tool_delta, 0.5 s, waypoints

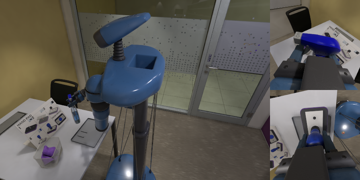R -325 1076 1220, -23 97 8, 95 24 -22, 46. L -527 816 1010, -82 41 -40, -44 0 90, 62. Base. Camera 1281, 0 56 83, 100 0 0

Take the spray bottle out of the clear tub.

R500501499500500500490 L500500498500500500498 B448438449
